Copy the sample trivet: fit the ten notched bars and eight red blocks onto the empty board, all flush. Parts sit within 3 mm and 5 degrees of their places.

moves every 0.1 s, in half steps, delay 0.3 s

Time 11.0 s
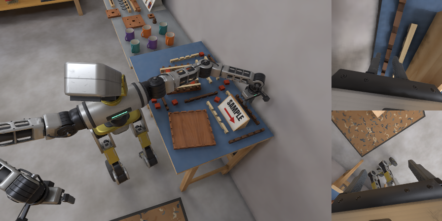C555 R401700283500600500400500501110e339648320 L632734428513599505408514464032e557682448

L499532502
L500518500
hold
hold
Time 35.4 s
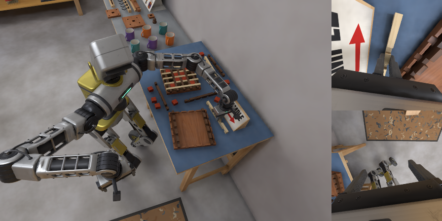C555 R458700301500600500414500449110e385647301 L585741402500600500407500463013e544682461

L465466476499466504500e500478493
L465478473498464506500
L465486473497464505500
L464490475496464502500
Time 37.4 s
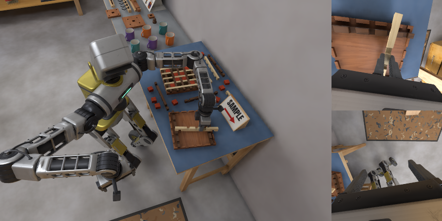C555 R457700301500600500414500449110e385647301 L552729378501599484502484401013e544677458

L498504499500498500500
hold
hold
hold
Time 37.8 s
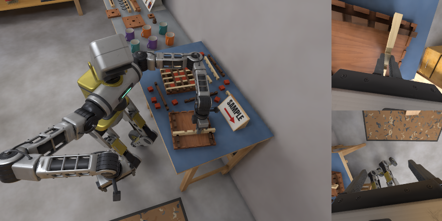C555 R457700301500600500414500449110e385647301 L550732376502598482511482402013e544679457

L499504502
L497508501
L497512501
L498512499
L500512500
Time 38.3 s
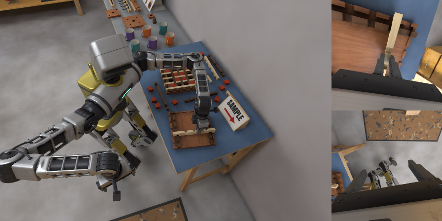C555 R457700301500600500414500449110e385647301 L550732376502598483511482402013e544679457

L500510500
L500508500
L500508500
L499506502
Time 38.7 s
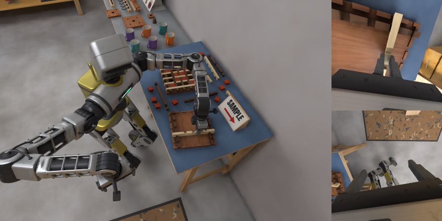C555 R457700301500600500414500449110e385647301 L549735376502598483511483402013e544680457

L501504503
L502506501
L500508500503500499500
L499504504504500501500
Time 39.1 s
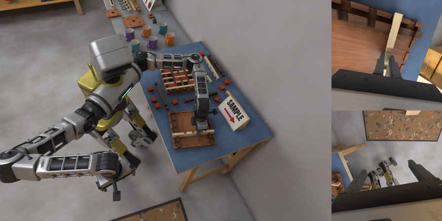C555 R457700301500600500414500449110e385647301 L549736376502598483511483402013e544681457

L498502506506500502500
L499502504507500500500
L499504502512500501500
L499506502513500502500
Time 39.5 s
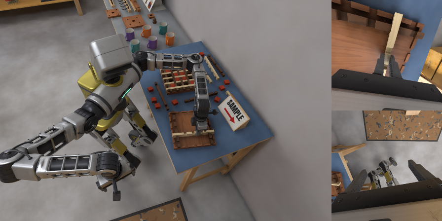C555 R457700301500600500414500449110e385647301 L550737376502599484511484402013e544681457

L500506500515500503500
L500506500516500501500
L500504500513500502500
L500504500507500500500
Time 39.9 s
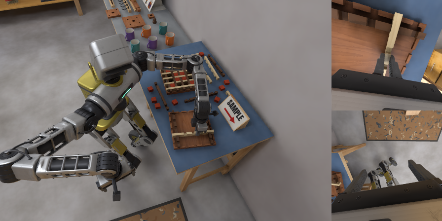C555 R457700301500600500414500449110e385647301 L549738376501600492512492401013e544680452

L500504500503500499500
hold
hold
L500504500500500500519
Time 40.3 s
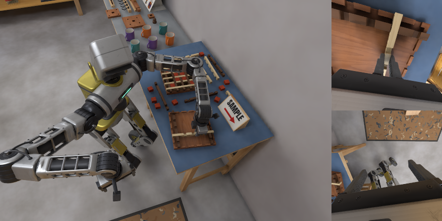C555 R457700301500600500414500449110e385647301 L549739376500600499512499401013e543680448

hold
L501502498
hold
L500494500
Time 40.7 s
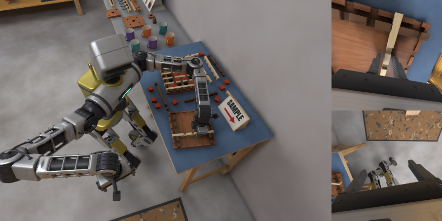C555 R457700301500600500414500449110e385647301 L549739376500600500512500401032e543680448

L500476500
L501452503e499470504
L500430510
L500426529500498500500
L499446562500496500500
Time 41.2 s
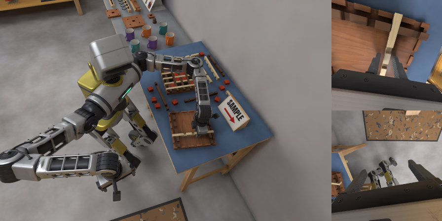C555 R458700301500600500414500449110e385647301 L549737376500600500512500401032e543679448

L499472594502496501500
L499490608502496501500
L499500611500496500500
L498506613500494500500
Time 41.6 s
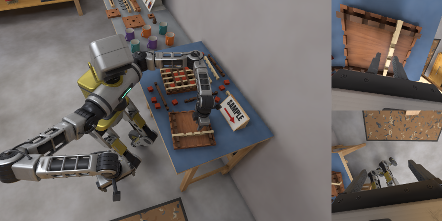C555 R457700301500600500414500449110e385647301 L549724383501600499513499401032e543672455

L498506613
L498506613502496501500
L499506611502496501500
L499506611502494501500
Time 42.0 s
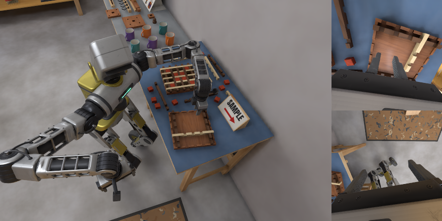C555 R457700301500600500414500449110e385647301 L549723406501600499517499401032e541673478

L499506611502494501500
L498506613502496501500
L496506611500496500500
L498504610500494500500
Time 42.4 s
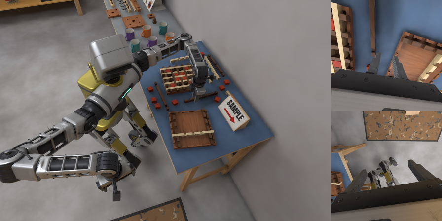C555 R457700301500600500414500449110e385647301 L549724430500600500520500402032e531676500

L499504611
L499504611502496501500
L499506611502494501500
L499506611e421516533
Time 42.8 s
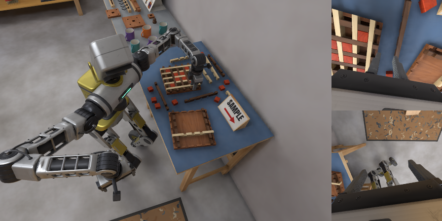C555 R457700301500600500414500449110e385647301 L548725454500600499523499403032e514679517

L499504611500496500500e426520527
L499504611500494500500
L499506611
L498506610503496499500
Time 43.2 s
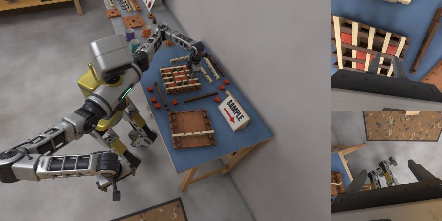C555 R457700301500600500414500449110e385647301 L548726477500600500526500404032e497682527

L499504611503494499500e453508509
L499504611500494500500e465508505
L499504611500496500500e473504504
L499504608502496501500e482500502
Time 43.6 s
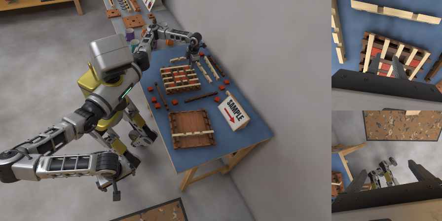C555 R457700301500600500414500449110e385647301 L548727501500600500530500404032e483684531

L498506603503494499500e487502501
L499512589
L500518570500498500500
L500524546500498500500
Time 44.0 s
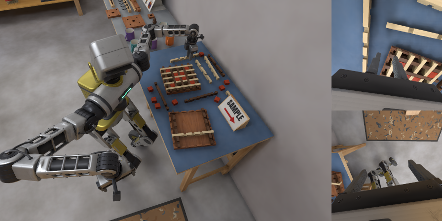C555 R457700301500600500414500449110e385647301 L548728527499600500534500406032e477685531

L500526524
L499518509
hold
hold
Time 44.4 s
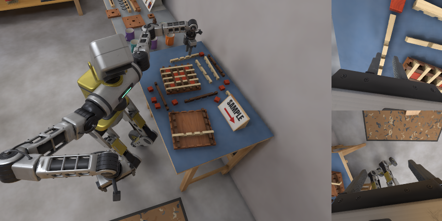C555 R457700301500600500414500449110e385647301 L547732540500600499535499406032e477685532

L501518498
L501536498
L503540499
L500532500501500498500e500508500
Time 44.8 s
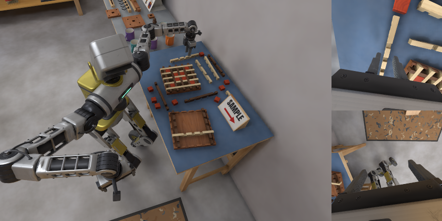C555 R457700301500600500414500449110e385647301 L547734541500600500536500407032e476685532

L500520500e500508500
Le500506500
hold
hold
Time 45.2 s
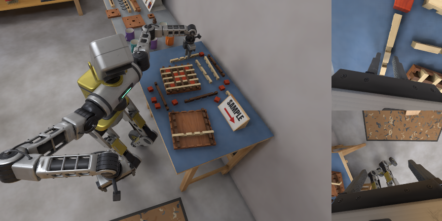C555 R457700301500600500414500449110e385647301 L548741541500600500536500407032e476686531

L500500500500500500468
hold
hold
hold
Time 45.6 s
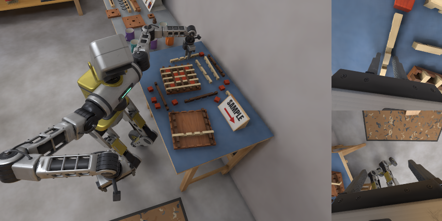C555 R457700301500600500414500449110e385647301 L548742541500600500536500407032e476687531

L501496498
L501480496
L500460490
L498444474
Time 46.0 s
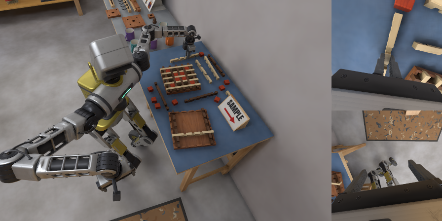C555 R457700301500600500414500449110e385647301 L548742541500600500536500407013e476687531

L498438453497502501500
L501446428497504501500e503502499
L502458409496506499500e510494500
L501474396496506499500e510486500
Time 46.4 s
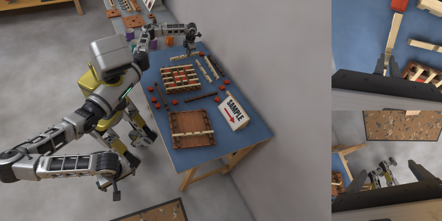C555 R457700301500600500414500449110e385647301 L548735538501600500536500407013e476685532

L500488391496506499500
L501498389496506499500
L501500389496504499500
L500502391496504499500
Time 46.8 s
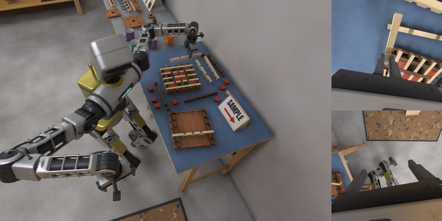C555 R457700301500600500414500449110e385647301 L548725520501600498532498405013e477684532

L500502391494506498500e546500490
L500502391494506498500e548502489
L500500391496506499500e559498485
L500500391496506499500
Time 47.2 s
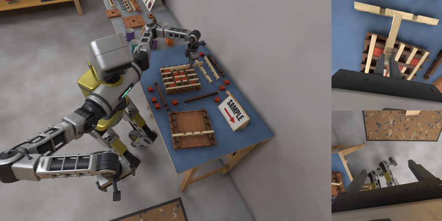C555 R457700301500600500414500449110e385647301 L548725494502600495528495404013e485682530

L500502391496506499500
L500502391496506499500
L500502391496506499500
L500500391494504498500
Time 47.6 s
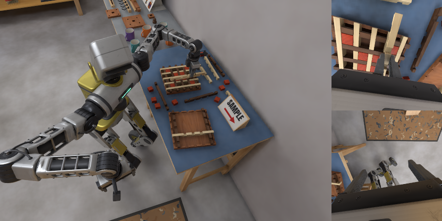C555 R457700301500600500414500449110e385647301 L547725474502600493525492403013e495682527

L501500392496504499500
L501500392496506499500
L500502391496506499500e572488430
L500502391494506498500e568486423
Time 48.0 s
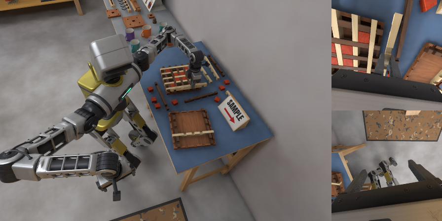C555 R457700301500600500414500449110e385647301 L547726450503599490521490403013e512680519

L501502392494506498500e561490421
L501506396496506499500
L500508401496504499500
L498510414496504499500
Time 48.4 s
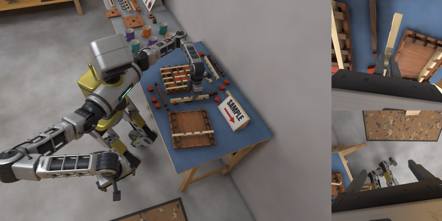C555 R457700301500600500414500449110e385647301 L547726427502599487517487402013e528678504

L499514431
L501518452497502501500
L500520471
L499512487498502499500
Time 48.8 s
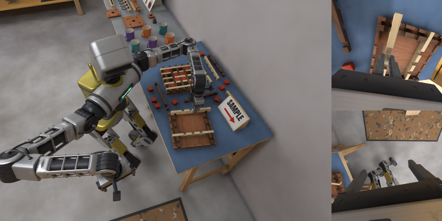C555 R457700301500600500414500449110e385647301 L547728406502599484513484402013e538677486

hold
L500500500
hold
hold
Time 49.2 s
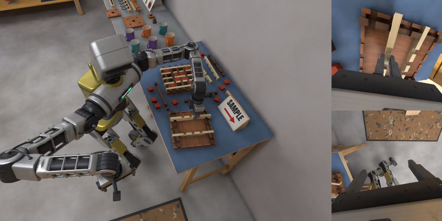C555 R457700301500600500414500449110e385647301 L547732399502599483512483402013e540679480

L499504502
L499510502
L499512502
L500512500
L500512500
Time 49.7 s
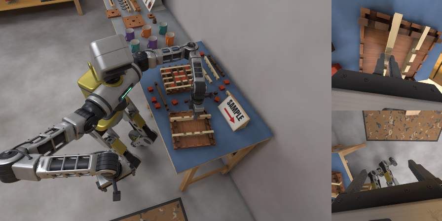C555 R457700301500600500414500449110e385647301 L547732399502598483512483402013e540679480

L500512500
L500508500
L500506500
L499506502
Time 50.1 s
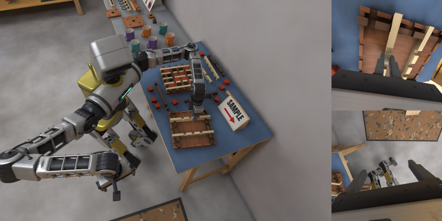C555 R457700301500600500414500449110e385647301 L547735399502598483512483402013e540680480

L501506503
L500506500504500501500
L500506500507500500500
L501504503507500500500
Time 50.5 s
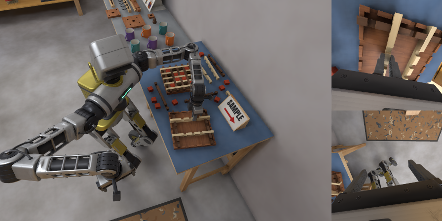C555 R457700301500600500414500449110e385647301 L547736399502598483512483402013e540681480

L499502504507500500500
L499502504509500501500
L499504504512500501500
L501504503512500501500
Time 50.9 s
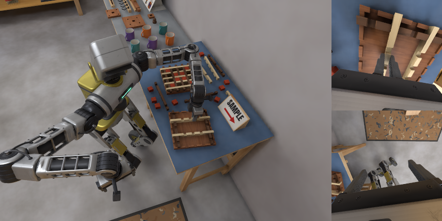C555 R457700301500600500414500449110e385647301 L547737399502599486512486402013e541681479

L499506502512500501500
L500508500511500502500
L500508500511500502500
L500506500
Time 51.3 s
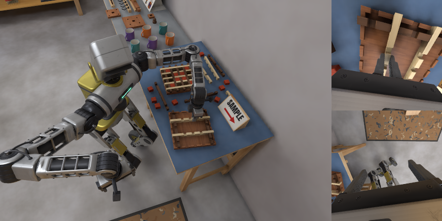C555 R457700301500600500414500449110e385647301 L547737399501600494512494401013e542680475

L500504500503500499500
hold
hold
L500500500
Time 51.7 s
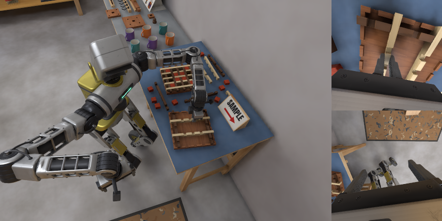C555 R457700301500600500414500449110e385647301 L547738399500600499512499401013e543680471

hold
hold
hold
L500500500500500500519
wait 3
L500496500
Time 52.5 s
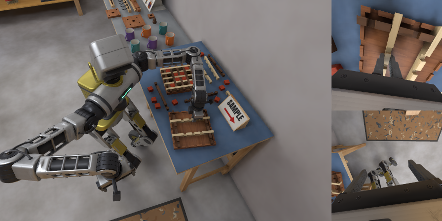C555 R457700301500600500414500449110e385647301 L547738399500600500512500401032e543680471

L500480500
L502460501
L504436508500502500500
L511426522502508501500
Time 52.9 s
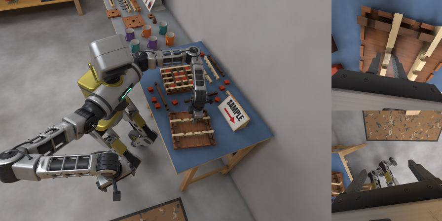C555 R457700301500600500414500449110e385647301 L547738399500600500512500401032e543680471

L524442553504518501500
L538470582504526501500
L544492598504530501500
L546502602506532499500
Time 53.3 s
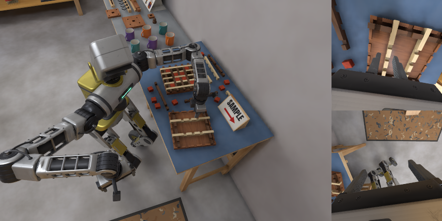C555 R457700301500600500414500449110e385647301 L549725402500600500508500400032e542675473

L546508602506534499500
L546508602506534499500
L546506602506532499500
L546506602507532497500
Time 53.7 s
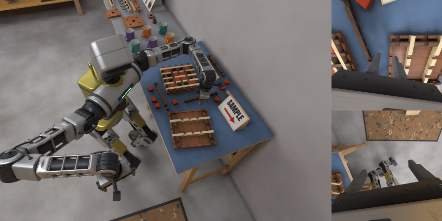C555 R457700301500600500414500449110e385647301 L558723423501600504485504401032e537675488

L545508601507534497500e466502547
L548508600506534499500e465500544
L548506600504534498500
L548506600505534496500
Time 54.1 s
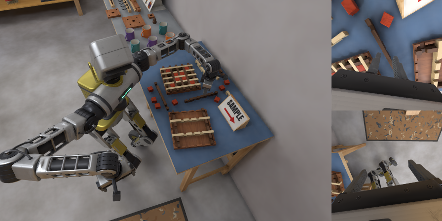C555 R457700301500600500414500449110e385647301 L568724445503600507462508408032e530678501

L548504600505532496500
L548506600505532496500
L548506600505534496500
L548506600505534496500
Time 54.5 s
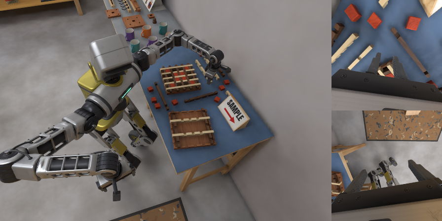C555 R457700301500600500414500449110e385647301 L578726466507599509441511420032e523678510

L549506599503534495500
L549506599503534495500
L547506598503532495500
L544506591503530495500
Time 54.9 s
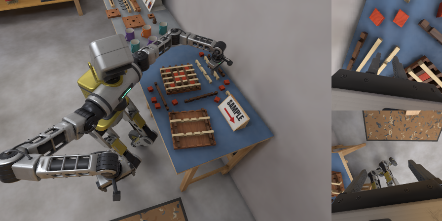C555 R457700301500600500414500449110e385647301 L588727488511599510424515437032e518679514

L538512579503528495500
L532518563503522495500
L523524540502514497500
L513526521501508498500
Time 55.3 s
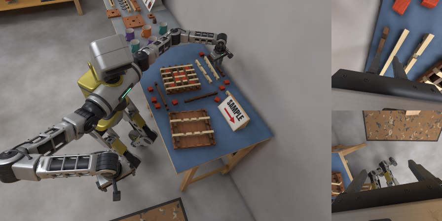C555 R457700301500600500414500449110e385647301 L598729508517598508412519456032e517680514

L504518508
hold
hold
L501502498
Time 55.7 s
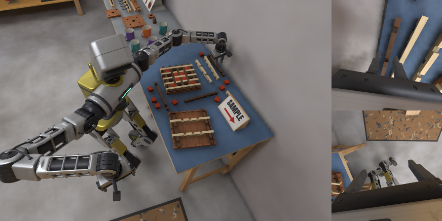C555 R457700301500600500414500449110e385647301 L602734516519598508409520465032e519681513

L501518498
L498536499498502499500
L498542499
L500534500
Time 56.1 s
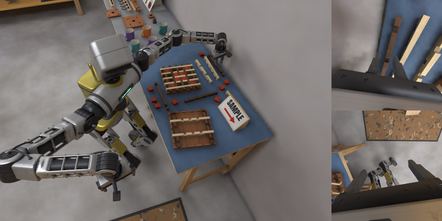C555 R457700301500600500414500449110e385647301 L602734516519598508409521465032e519681513

L501518498
L500506500
hold
hold
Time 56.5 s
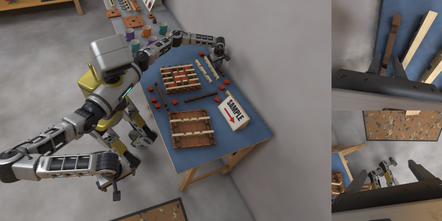C555 R457700301500600500414500449110e385647301 L602742516519598507408521465032e519682513

L500500500500500500468
hold
hold
hold
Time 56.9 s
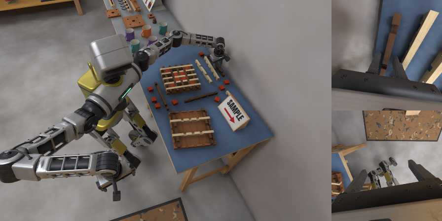C555 R457700301500600500414500449110e385647301 L602742516520598507408521465032e519682513

L500498500
L499480497
L497460491
L489442473499500502500
L478436454499502504500
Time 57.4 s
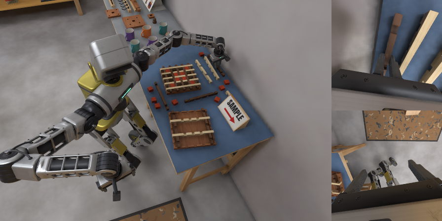C555 R457700301500600500414500449110e385647301 L602742516519598507408521465013e519682513

L469444428498504506500
L462460411497504508500
L458478401497506508500
L456490397497506508500
